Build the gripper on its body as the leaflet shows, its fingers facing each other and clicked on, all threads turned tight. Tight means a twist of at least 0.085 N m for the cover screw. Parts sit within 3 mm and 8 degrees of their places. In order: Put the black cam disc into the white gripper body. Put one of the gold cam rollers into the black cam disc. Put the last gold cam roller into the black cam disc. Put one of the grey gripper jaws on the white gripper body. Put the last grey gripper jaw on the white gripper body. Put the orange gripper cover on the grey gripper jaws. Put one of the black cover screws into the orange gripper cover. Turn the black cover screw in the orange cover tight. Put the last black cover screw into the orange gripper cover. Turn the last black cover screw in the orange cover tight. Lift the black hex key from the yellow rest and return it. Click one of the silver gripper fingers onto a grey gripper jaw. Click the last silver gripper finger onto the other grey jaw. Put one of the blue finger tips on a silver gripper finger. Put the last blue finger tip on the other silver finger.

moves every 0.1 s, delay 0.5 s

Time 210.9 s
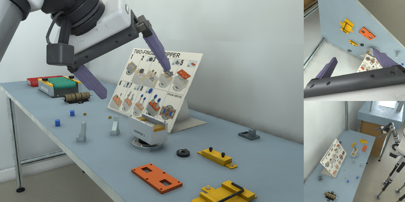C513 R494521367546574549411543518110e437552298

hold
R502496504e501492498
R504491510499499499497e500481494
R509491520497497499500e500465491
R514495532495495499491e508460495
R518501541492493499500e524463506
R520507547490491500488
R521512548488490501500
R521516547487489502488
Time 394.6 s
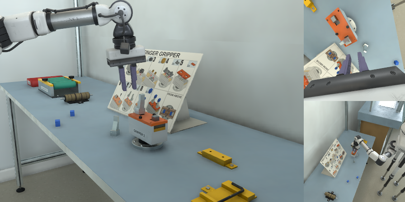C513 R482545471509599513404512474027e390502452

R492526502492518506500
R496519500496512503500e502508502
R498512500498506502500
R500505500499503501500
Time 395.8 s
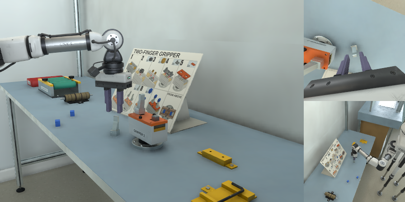C513 R470565477500600500408500540030e383515453

R501520500
R500521500
R499519500e498508500
R500515500e499504500
R500510500
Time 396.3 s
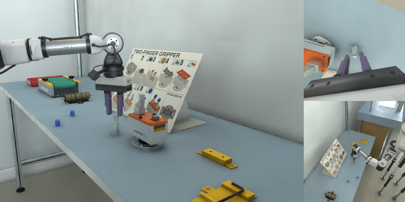C513 R471569477500600500408500540030e383518453

hold
hold
hold
R500500500500500500470
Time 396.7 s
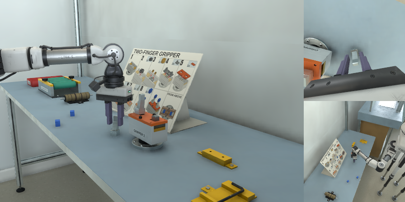C513 R471577477500600500408500540030e382522453

hold
hold
hold
hold
hold
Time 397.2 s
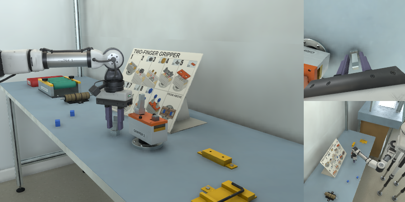C513 R471579477500600500408500540030e382523453

hold
hold
R500492500500499500500
R501482500501497499500
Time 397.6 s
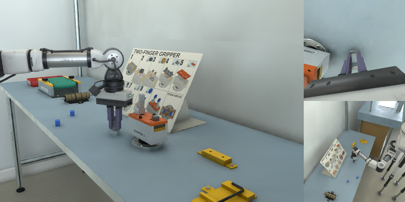C513 R471579477500600500408500540016e382523453

R503470498505493497500
R506462495508488494500e492479495
R509456488512483490500
R511455481513479487500
R513459471511476486500
R514465464506475486500e496480494
R518473460498475489500e509481499
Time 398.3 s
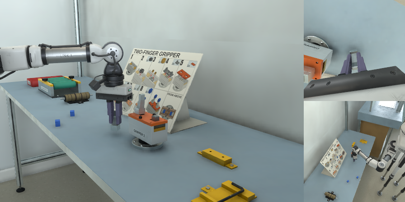C513 R471573477502600503406501535016e382520453

R522479461491475494500e524481504
R531487468485476500500e543485510
R539493477483477504500e556487511
R543500485483479508500e563492510
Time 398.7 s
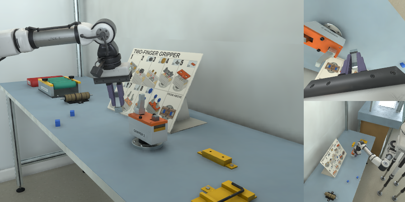C513 R475557471513597520401510513016e377511450

R542506489486481509500e562495506
R533511491491486507500e547500503
R522512493495491504500e530502501
R511510496498495502500
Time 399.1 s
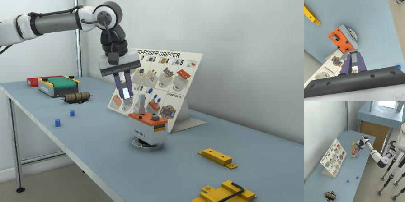C513 R484546454516597519406521473016e386503451

R505507498
R501505500
hold
hold
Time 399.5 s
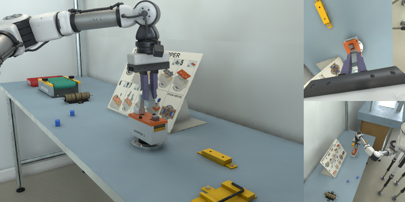C513 R499547449503600503415504448016e409501454

hold
R500504500500499500500
R500507499
R500509499
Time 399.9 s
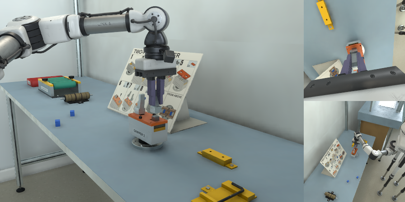C513 R504551448500600500418500443016e413502455

R500508500
R500509500
R500509500500500500500
R500509500
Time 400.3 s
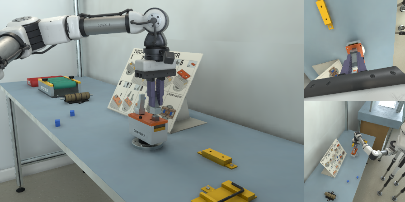C513 R504553448500600500419500442016e413503455

R500508500
R500511500
R500513500
R500513500
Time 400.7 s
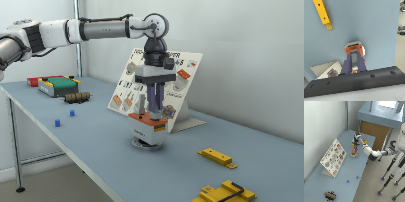C513 R504556448500600500419500442016e413504455

hold
hold
R500508500e498500500
R500503500
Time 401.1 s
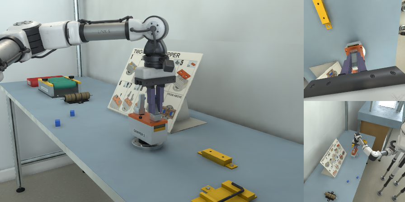C513 R504557448500600500419500442016e413505456

R500500500
R500497500
R500496500
hold
hold
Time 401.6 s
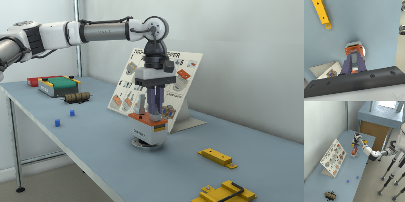C513 R504557448500600501419500442015e413505456

R500496500500500500510
R500496500500500500506
hold
hold
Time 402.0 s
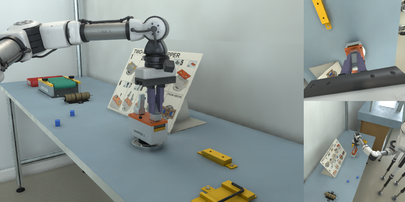C513 R504557448500600500419500442015e413505456

hold
R499499499
R500497499
R500489500
R499479500
R499473501e500487496
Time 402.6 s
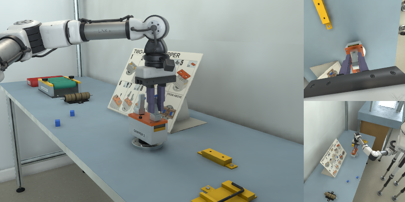C513 R504556448500600500419500442021e413505455

R494473507502500499500e493484495
R486478516504501497500e481490497
R477485527508502494500e464495498
R469491537512503490500e449499496
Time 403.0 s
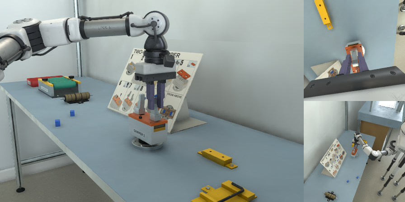C513 R504553448500600500419500442021e413504455

R465495542516504489503e440503493
R463498544516504490500e442509491
R462500543513504494504e450510490
R460502542509504499500e460510490
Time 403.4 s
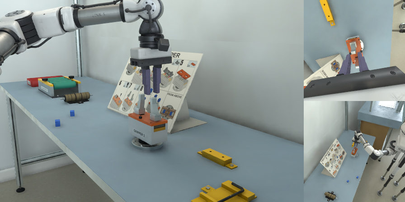C513 R500543452503600504418505443021e410499454

R459504541506504503500e468509491
R459506541504504505500e475508492
R460508541503504506503e477507492
R460509540503504506500e479508492
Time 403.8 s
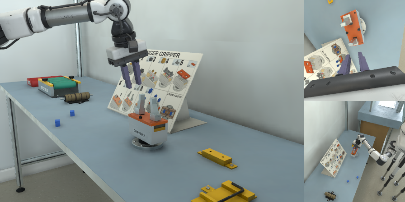C513 R485541469517595524418528450025e388500451

R460509540503504505500e481508492
R460511540503504505500e483509493
R460513540503504505500e484508493
R460514539502504505500e488508495
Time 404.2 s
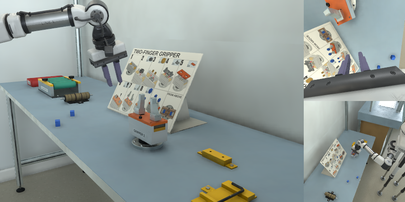C513 R469543486515594531414528458028e374504447

R460516538502504506503e490509496
R461518538502504506500e493510498
R462521537502504507500e497508500
R462524536501503509500e501507502
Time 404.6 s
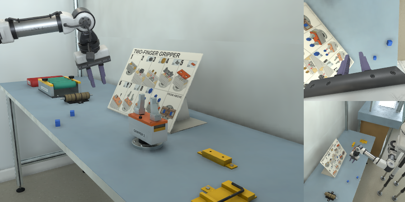C513 R452547502511594533409523464028e366507443

R465529533501502510500e504508504
R469533529501501510500
R477534522501501508500
R485530514501501505500
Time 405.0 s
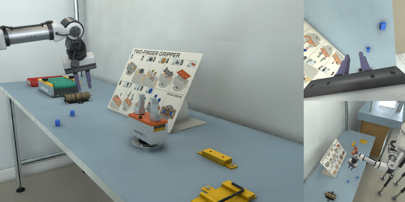C513 R436554518505594535406516470028e362511442

R493523507501501503500
R498514502
R500507500
R500503500
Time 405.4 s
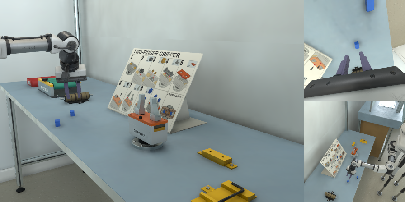C513 R422566530494593535404504473031e363515443

hold
hold
hold
R501505501
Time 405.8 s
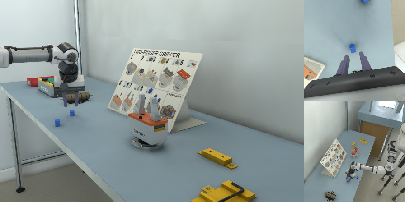C513 R419575533491593536403500474031e364520444

R502511501
R502516501
R501517500e502505502
R500515500
R500511500
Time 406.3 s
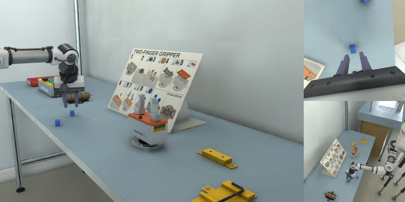C513 R419575533491593536403500474031e363520444

R500506500
hold
hold
R500500500500500500469
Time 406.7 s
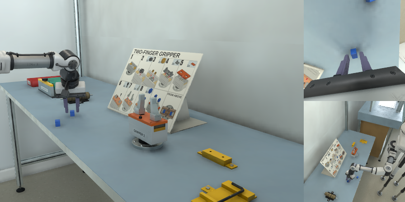C513 R420581533491593536403500474031e364523445

hold
hold
hold
hold
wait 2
